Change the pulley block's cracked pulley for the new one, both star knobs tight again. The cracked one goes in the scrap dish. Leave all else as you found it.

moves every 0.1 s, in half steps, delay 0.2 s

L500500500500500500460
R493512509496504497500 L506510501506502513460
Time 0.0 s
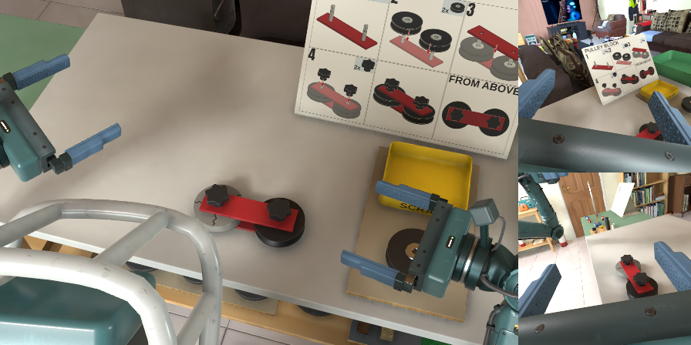C553 R524673358413508548548497588110e558729289 L438642389577508563558532425110e361703362

R483530522491510489500 L515528506514504537460
R470550538484516482500 L524548511525510561460
R464566551477522477500 L530564513532518581468e482448514
R458574555475526475500 L532572512535526588500e499444522
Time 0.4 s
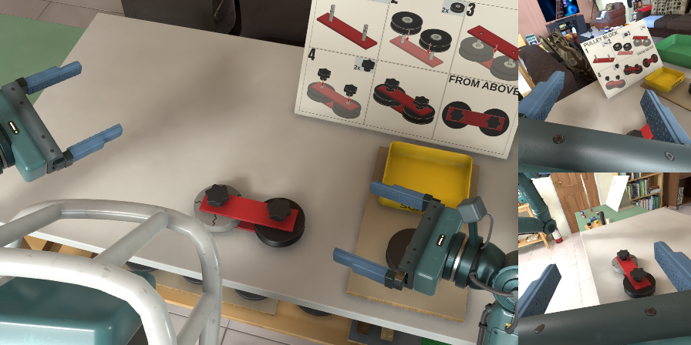C553 R520679362416517552553499585110e559729288 L441647390576520562546551427081e358698363

R459576557475528473500 L532574512535532590500e512448529
R458576555475528473500 L532574512531540589500e526456535
R460574555477528475500 L532572512528548585500e541464537
R462576555479526478500 L530572513524556584500
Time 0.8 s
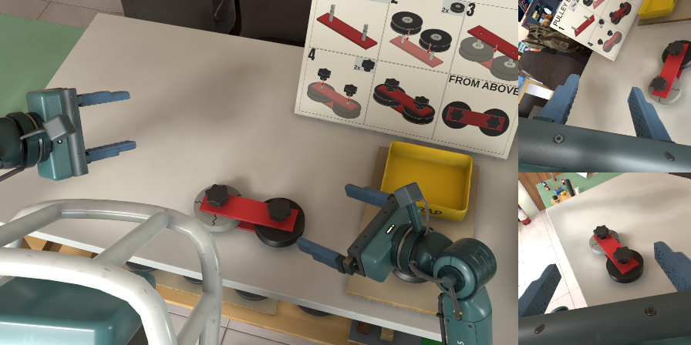C553 R512694374433542561568502573110e560727291 L448662393566552554487579440058e360687369

R462576551484522482500 L529570511522562580500
R467572544488514487500 L529570509517568576500
R474560533e469518510 L531570508513572571500e546464529
R485540522 L529568509508576568500e539448524
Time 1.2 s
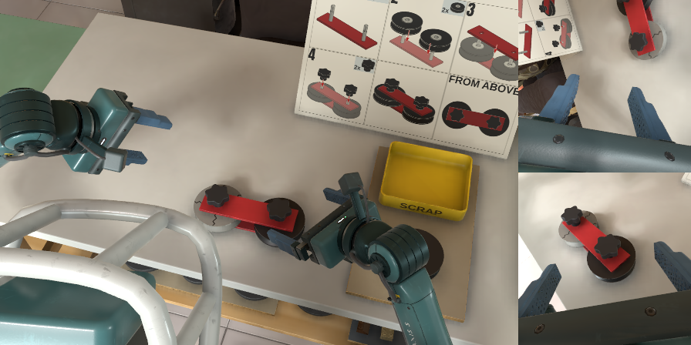C553 R504710384449557564578500562110e556728298 L454677395548579539425560473058e370682376

R491518509 L527566509504580564500e545448523
L527564507497584559500e553456522
L529568509490588554500e559454521
Re500496500 L533570510485584546500e566454516
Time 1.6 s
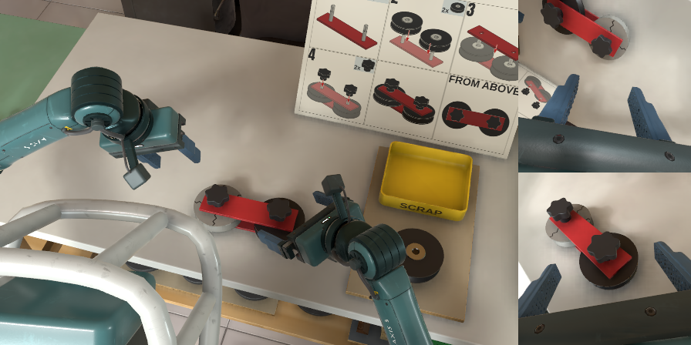C553 R502715387449557564579500562110e553730298 L460691397524595519405519525058e380672381

L538576514483580540500e578478515
L538574516485558528500
L536564516491528513500
L525540511500508502500
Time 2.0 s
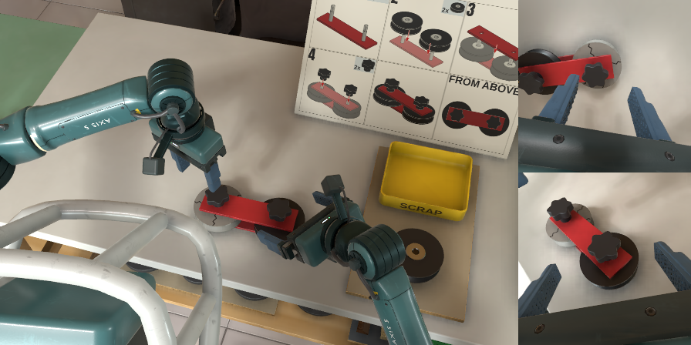C553 R502715387449557564579500562110e553731298 L467706400501600500429500571058e395667384

hold
hold
L500500500
R500502500500500500496 L500500500500498500497
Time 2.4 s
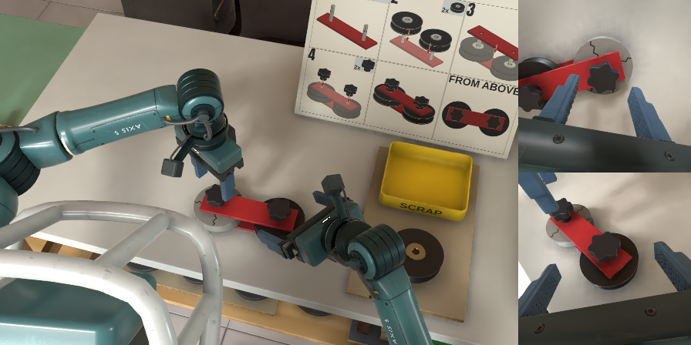C553 R502715387449557564579500562110e553730298 L471711401500600500432500573058e398669384

R498516504 L500514498500500500500
R493540511 L502536496
R485556522 L502550496500502500500
R477558529 L502548498
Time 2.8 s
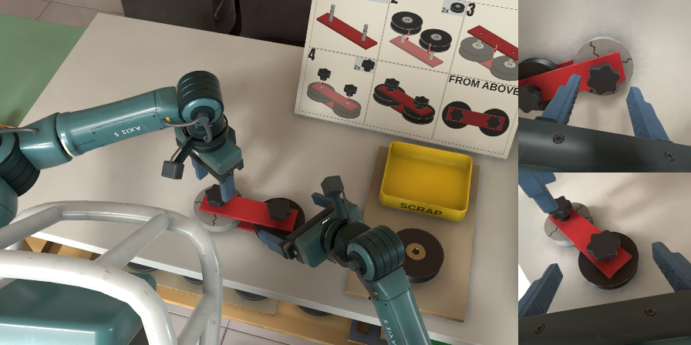C553 R501718388449557564578500562106e552732297 L471715401500600500432500573055e398671384

R477546529 L502532500
R481532524
R490518515
hold
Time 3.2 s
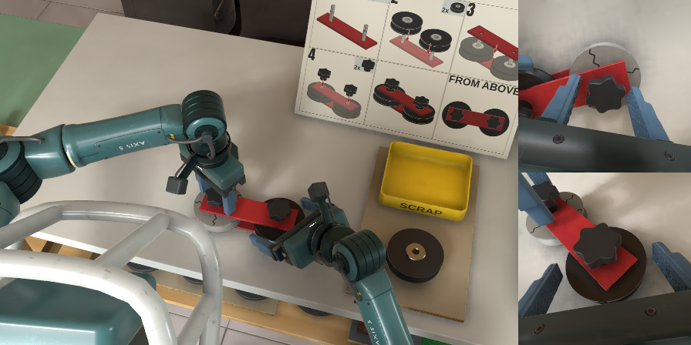C553 R497728394449557564578500562106e548734298 L471722400500600500432500574055e398674384

hold
R500500500500502500475 L500500500500500500474
hold
R498500500500500500500
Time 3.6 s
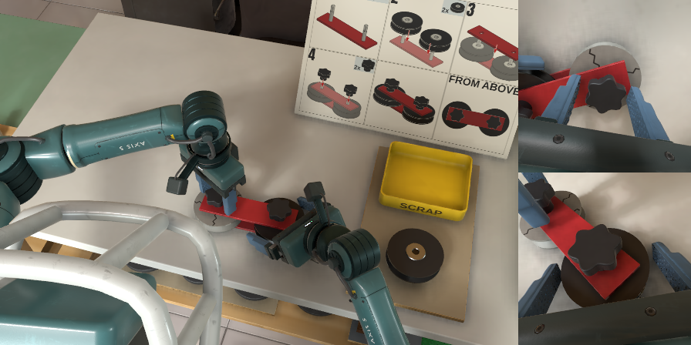C553 R496729394450557565579500562104e547734298 L471721400500600500432500574053e398674384

R500500500
hold
hold
hold
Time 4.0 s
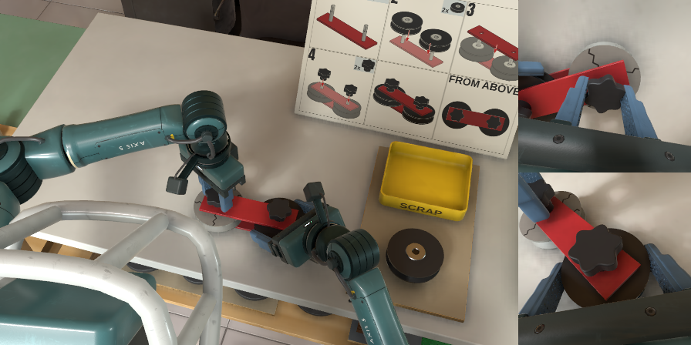C553 R496729394449557565579500562089e547734298 L471722400500600500432499574038e398674384

hold
L500500500498484500500
L500500500498466498500
L500500500500444498500
L500500500498424498500
L500500500498400498500
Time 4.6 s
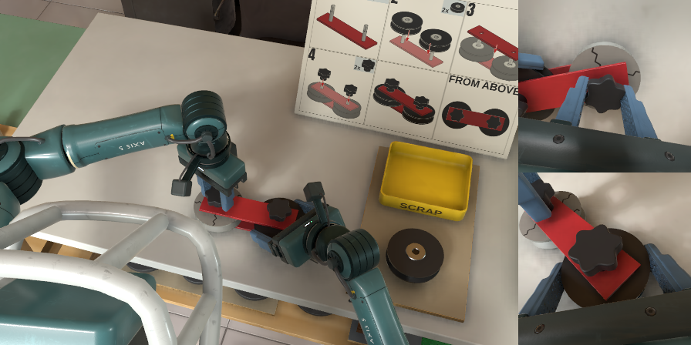C553 R496729394449557565579500562089e547734298 L471721400500600501418499558038e398675384

L500500500500384498500
L500500500500376498500
L500500500500376496500
L500500500500376496500
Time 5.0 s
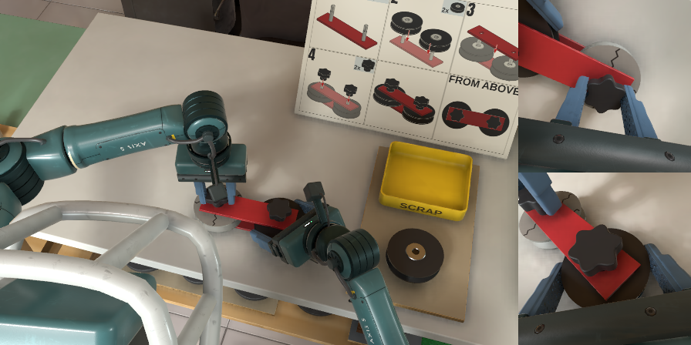C553 R496729394449557565579500562089e547734298 L471721400499600500401499484038e398675384

L500500500500376496500
L500500500500376496500
L500500500500374498500
L500500500500374498500
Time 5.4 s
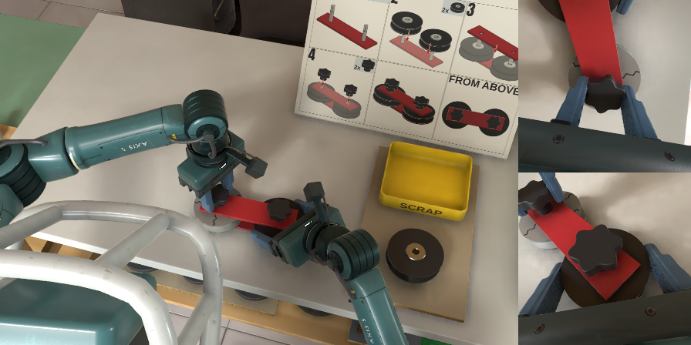C553 R496729394449557565579500562089e547734298 L471721400499600500450499413038e399677384

L500500500502376498500
L500500500502374498500
L500500500502376498500
L500500500500376498500
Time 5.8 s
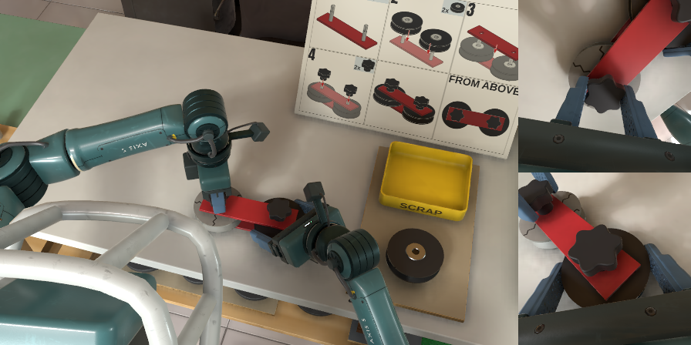C553 R496729394449557565579500562089e547734298 L471721400499600500537500407038e399678384

L500500500500376498500
L500500500502376498500
L500500500502376498500e496492500
L500500500500376498500
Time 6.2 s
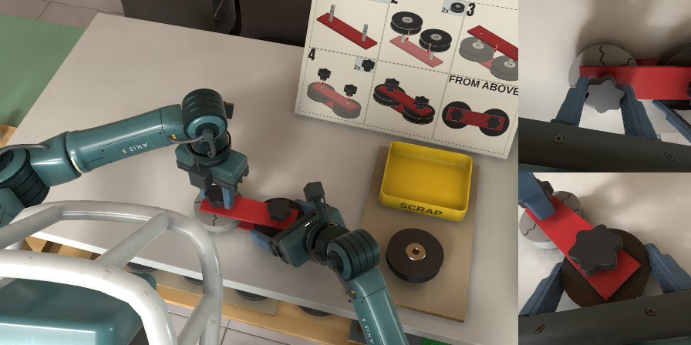C553 R496729394449557565579500562089e547734298 L471721400500600500596500470038e399680384

L500500500500374498500
L500500500500376500500
L500500500500376500500
L500500500500374500500
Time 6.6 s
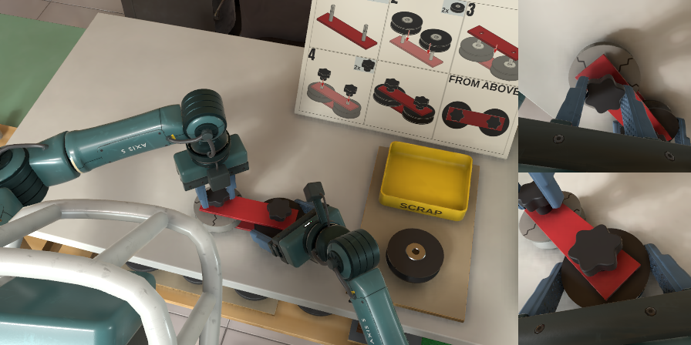C553 R496729394449557565579500562089e547734298 L471721400500600499583501555038e399679384

L500500500500384500500
L500500500500424500500
L500500500500470500500
hold
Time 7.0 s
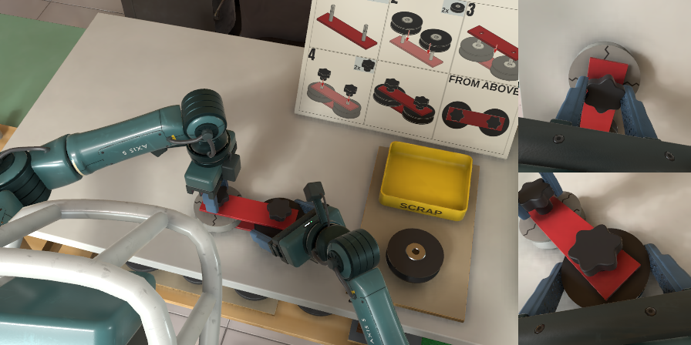C553 R496729394449557565579500562089e547734298 L471721400500600500522500597038e399681383

hold
L500500500502500500513
hold
hold
hold
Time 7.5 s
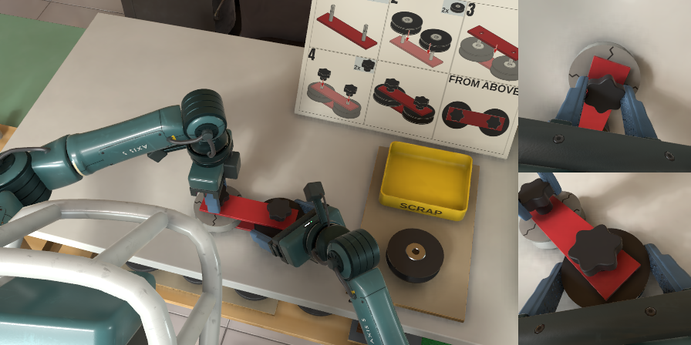C553 R496729394449557565579500562089e547734298 L471721400500600500520500598044e399681383

L500500500500508500500
L500500500500548500500
L500500500500592500500
L500500500500616500500
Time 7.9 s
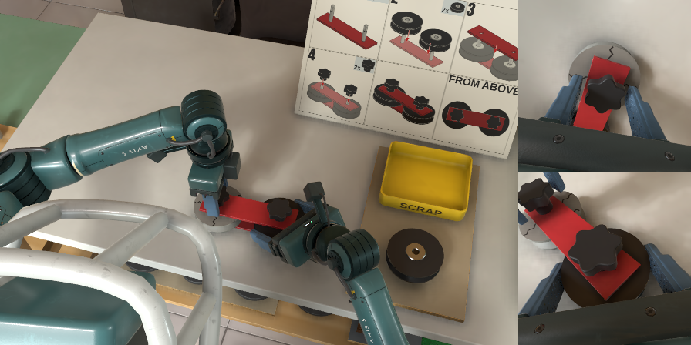C553 R496729394449557565579500562089e547734298 L471721400500600500525500597051e399681384

L500500500500622502500
L500500500500622502500
L500500500500624500500
L500500500500622500500
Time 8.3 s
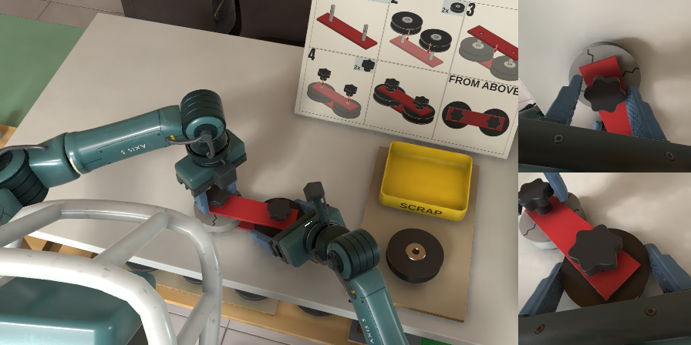C553 R496729394449557565579500562089e547734298 L471721400500600500588500548051e399679384

L500500500502622500500
L502500500502624500500
L500500500500622500500
L500500500500622502500
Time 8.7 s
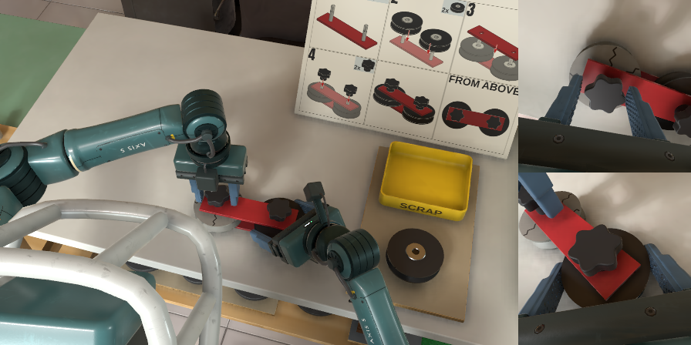C553 R496729394449557565579500562089e547734298 L471721400500600500593500463051e398677384

L500500500502622500500
L500500500502622500500
L500500500500622500500
L500500500500622502500
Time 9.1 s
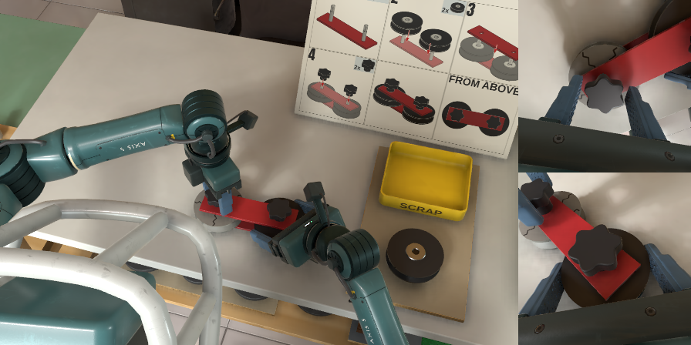C553 R496729394449557565579500562089e547734298 L471721400500600500531500405051e398676384

L500500500500622502500
L500500500500622500500
L500500500500622500500
L500500500502624500500
